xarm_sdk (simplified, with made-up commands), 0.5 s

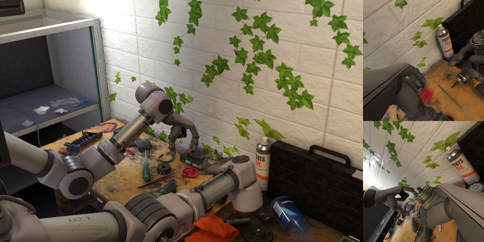R 621 177 853, -47 87 -15, 88 44 -15, 3, tips 28 65 99, 26 105 125, 5 60 123, -11 54 122, -40 102 103. L 639 303 844, -5 -7 -100, -99 -12 6, 63, tips 15 -8 125, 24 -86 125, 5 -86 125, -11 -40 66, -27 -37 59. Base. Camera 98 -654 1462, 44 79 -43, 86 -50 -3
right.set_servo_cartesian([620.6, 176.8, 853.0, -134.8, -77.4, 72.2])
right.set_gripper_position(22)
right.move_thumb(28.3, 64.6, 99.5)
right.move_index(25.8, 104.8, 124.6)
right.move_middle(5.0, 59.6, 122.9)
right.move_ring(-11.4, 54.4, 121.8)
right.move_little(-39.8, 102.2, 103.1)
left.set_servo_cartesian([638.7, 302.9, 844.2, 176.8, -3.7, -82.9])
left.set_gripper_position(557)
left.move_thumb(15.1, -7.9, 124.5)
left.move_index(24.0, -85.8, 125.5)
left.move_middle(5.0, -85.9, 125.0)
left.move_ring(-11.3, -40.0, 66.1)
left.move_little(-27.0, -37.2, 59.2)
base.move(0.0, 0.0, 0.0)

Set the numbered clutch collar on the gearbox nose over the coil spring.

right.set_servo_cartesian([621.3, 176.9, 853.5, -135.6, -77.3, 72.9])
right.set_gripper_position(0)
right.move_thumb(28.6, 83.8, 73.7)
right.move_index(25.9, 104.4, 124.4)
right.move_middle(5.0, 52.2, 119.9)
right.move_ring(-11.4, 54.3, 121.8)
right.move_little(-39.7, 101.7, 103.7)
left.set_servo_cartesian([627.5, 396.1, 781.4, 179.2, -0.5, -72.5])
left.set_gripper_position(555)
left.move_thumb(15.2, -8.0, 124.5)
left.move_index(24.4, -85.3, 125.5)
left.move_middle(5.0, -86.4, 125.1)
left.move_ring(-11.5, -40.0, 65.5)
left.move_little(-27.2, -37.1, 59.3)
